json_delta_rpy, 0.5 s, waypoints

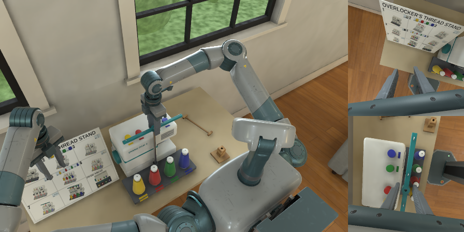R 513 61 338, 1 0 -100, -100 0 -1, 40. L 484 480 403, 0 0 -100, 41 -91 0, 48. Base. Camera -146 424 1204, 56 -40 -72, -56 -83 3

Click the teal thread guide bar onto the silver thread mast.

{"right": {"position": {"x": -0.7, "y": -8.6, "z": 46.1}, "rotation": {"roll": -0.1, "pitch": 0.0, "yaw": 0.0}, "grip": 0.56}, "base": {"forward": 0.1, "left": 0.0, "turn_left": 0.0}}
